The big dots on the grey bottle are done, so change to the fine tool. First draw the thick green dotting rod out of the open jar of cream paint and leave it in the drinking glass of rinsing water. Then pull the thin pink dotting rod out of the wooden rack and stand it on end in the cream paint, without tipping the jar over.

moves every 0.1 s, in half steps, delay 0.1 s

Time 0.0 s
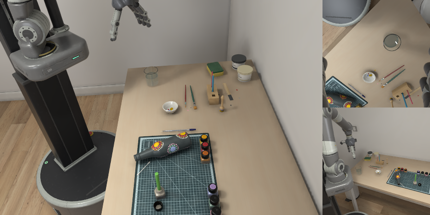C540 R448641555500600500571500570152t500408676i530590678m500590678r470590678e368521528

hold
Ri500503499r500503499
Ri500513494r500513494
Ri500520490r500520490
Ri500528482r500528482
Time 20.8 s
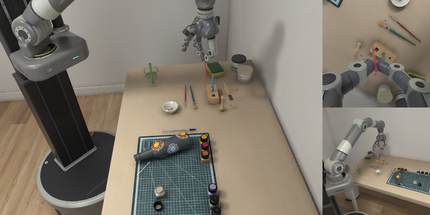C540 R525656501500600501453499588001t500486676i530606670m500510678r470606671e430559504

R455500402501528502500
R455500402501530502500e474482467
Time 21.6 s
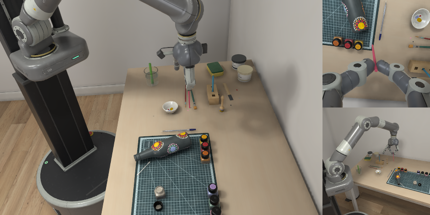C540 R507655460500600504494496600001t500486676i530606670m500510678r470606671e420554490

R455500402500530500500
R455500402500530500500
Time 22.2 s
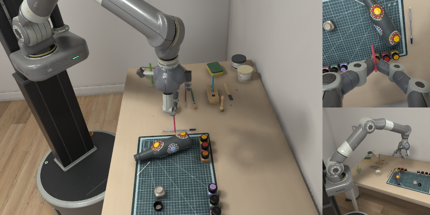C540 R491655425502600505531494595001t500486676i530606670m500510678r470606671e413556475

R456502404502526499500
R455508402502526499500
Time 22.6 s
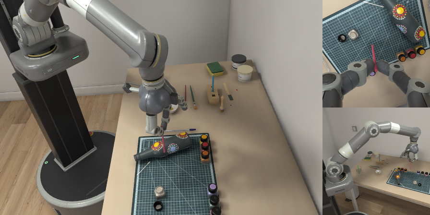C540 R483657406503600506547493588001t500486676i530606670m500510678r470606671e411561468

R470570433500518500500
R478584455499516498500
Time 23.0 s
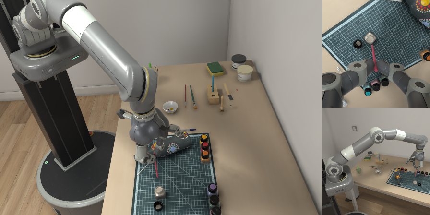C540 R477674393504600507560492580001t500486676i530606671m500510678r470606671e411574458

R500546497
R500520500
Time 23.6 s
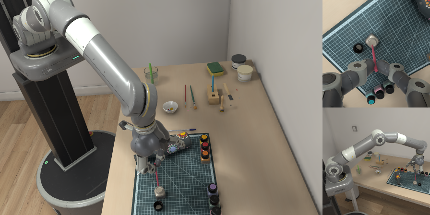C540 R477680392504600506560493580001t500486676i530606671m500510678r470606671e412576457

R498528501502502499500
R498540501
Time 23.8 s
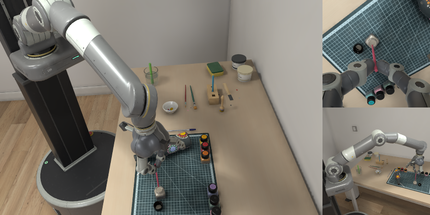C540 R477682392505600506560492580001t500486676i530606671m500510678r470606671e412577456

R500542500
R500536500
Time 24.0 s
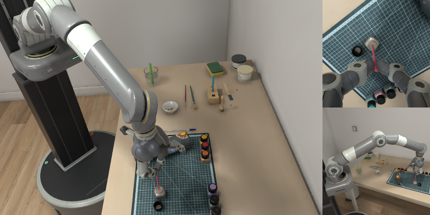C540 R476687392505600507561492579001t500486676i530606671m500510678r470606671e412579455

R500530500
R500522500
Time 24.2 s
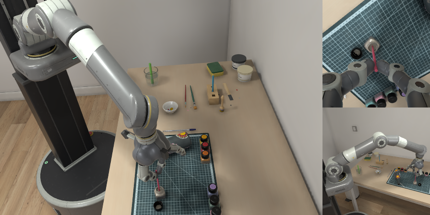C540 R476692392505600507561492579001t500486676i530606671m500510678r470606671e413582454

R500516500
hold
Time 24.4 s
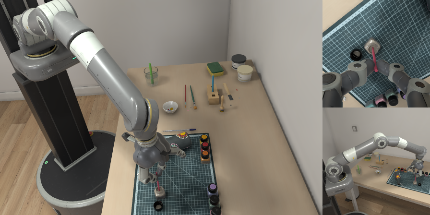C540 R477693392505600507561492579001t500486676i530606671m500510678r470606671e413583454

hold
hold
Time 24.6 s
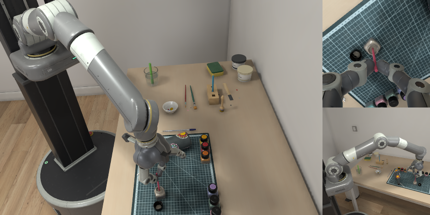C540 R476694392505600507561492579001t500486676i530606671m500510679r470606671e413583454

hold
hold
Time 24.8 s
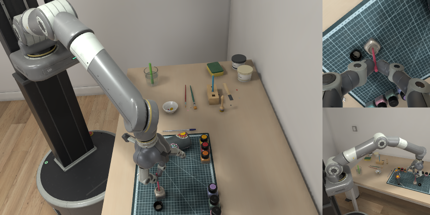C540 R476694392505600507561492579001t500486676i530606671m500510679r470606671e413583454

hold
hold
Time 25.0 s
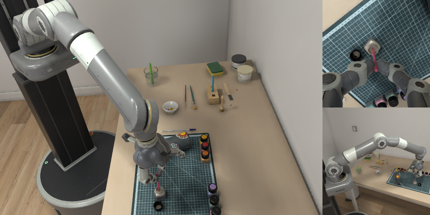C540 R476694392505600507561492579001t500486676i530606671m500510679r470606671e413583454

Rt500502499m500496498
Rt500499500m500499500
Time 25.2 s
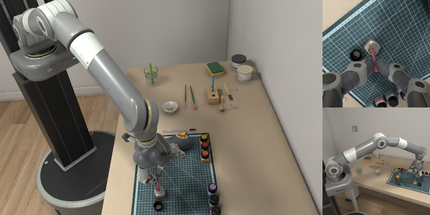C540 R476694392505600507561492579001t500486676i530606671m500510679r470606671e413583454

R500502500t500498500m500502500
Rt500497500m500503500
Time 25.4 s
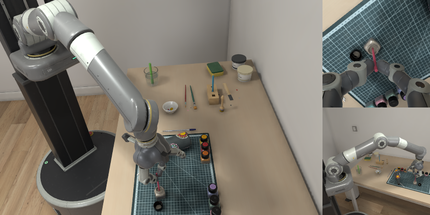C540 R476694392505600507561492579003t500484676i530606671m500510679r470606671e413583454

Rt500496500m500504500
Rt500492500i500505497m500509500r500505497
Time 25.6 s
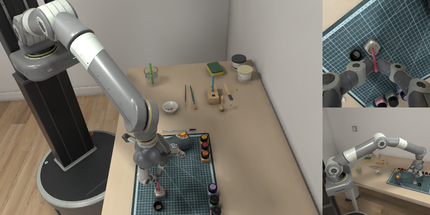C540 R476694392505600507561492579006t500483676i530606671m500512679r470606671e413583454

Rt500492500i500512492m500511500r500512492
Rt500494500i500515490m500508500r500515490
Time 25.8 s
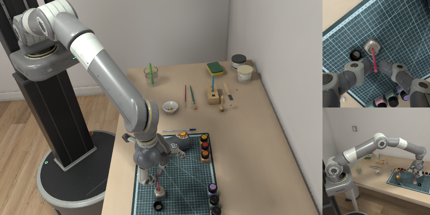C540 R476694392505600507561492579013t500480676i530608669m500516679r470608669e413583454

Ri500512491r500512491
Ri500508494r500508494
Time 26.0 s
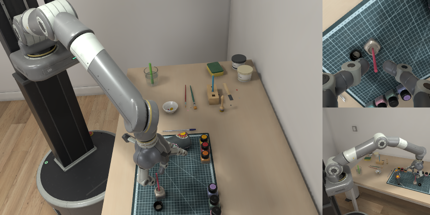C540 R476694392505600507561492579023t500476676i530619661m500522679r470619661e413583454

Ri500505496r500505496
hold
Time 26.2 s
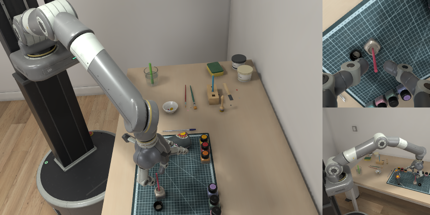C540 R476694392505600507561492579024t500475676i530623659m500522679r470623659e413583454

R500490500i500501499r500501499
R500472500
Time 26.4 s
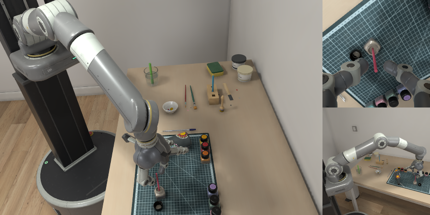C540 R476694392505600507561492579024t500475676i530624657m500522679r470624657e413583454

R497446502e499468516
R495422506497500502500i500502498r500502498
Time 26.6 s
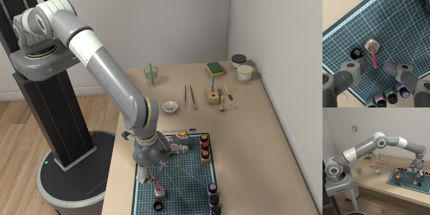C540 R476690392505600507561492579024t500475676i530623659m500522679r470623659e412582454

R484414516493500505500
R466422529493500507500
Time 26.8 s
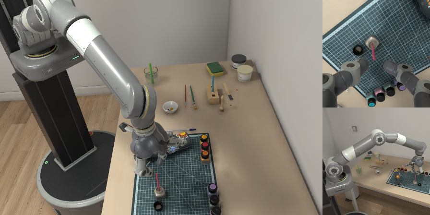C540 R475678394504600504561495579024t500475676i530623659m500522679r470623659e411572459

R459440532493500507500
R467462526
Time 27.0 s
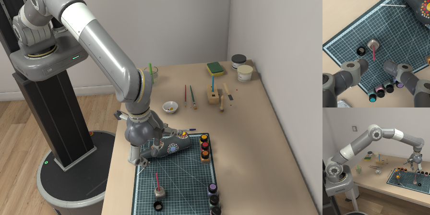C540 R470671397502600501561498579024t500475676i530623659m500522679r470623659e409563464

R480482517498500504500
R492494506
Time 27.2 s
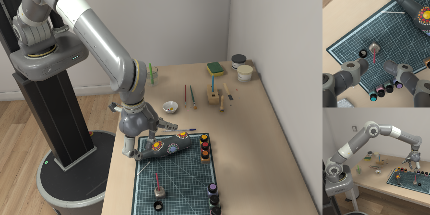C540 R468669399501600500561499579024t500475676i530623659m500522679r470623659e408560466

hold
hold
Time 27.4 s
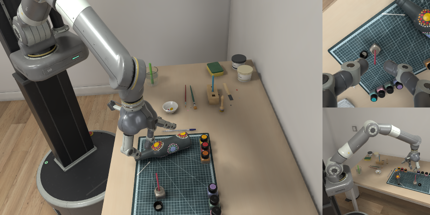C540 R468669399500600500561500579024t500475676i530623659m500522679r470623659e407559467

hold
hold
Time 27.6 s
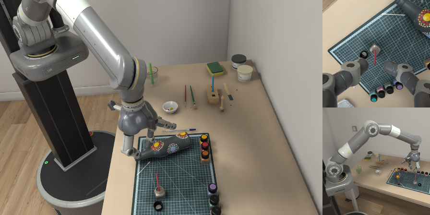C540 R468669399500600500561500579024t500475676i530623659m500522679r470623659e407559467

R500500500
hold
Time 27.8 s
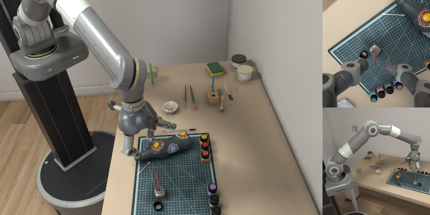C540 R468669399500600500561500579024t500475676i530623659m500522679r470623659e407559467

hold
hold
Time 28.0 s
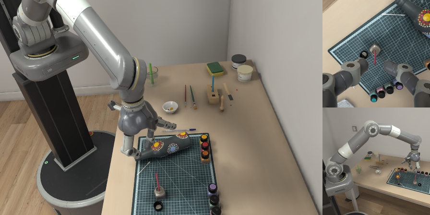C540 R468669399500600500561500579024t500475676i530623659m500522679r470623659e407559467

hold
hold
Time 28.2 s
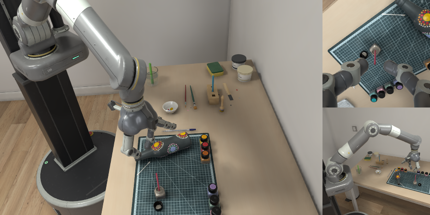C540 R468669399500600500561500579024t500475676i530623659m500522679r470623659e407559467

hold
hold
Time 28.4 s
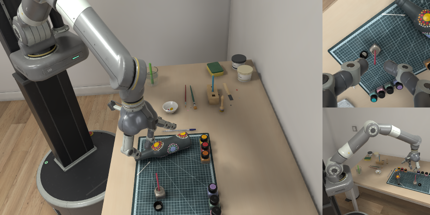C540 R468669399500600500561500579024t500475676i530623659m500522679r470623659e407559467

hold
hold
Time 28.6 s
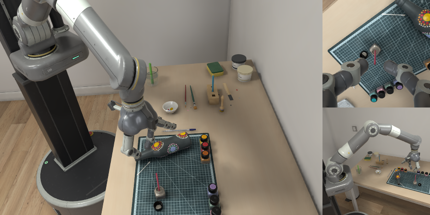C540 R468669399500600500561500579024t500475676i530623659m500522679r470623659e407559467

hold
hold
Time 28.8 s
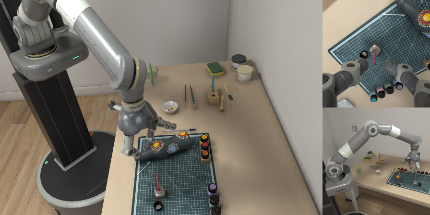C540 R468669399500600500561500579024t500475676i530623659m500522679r470623659e407559467

done
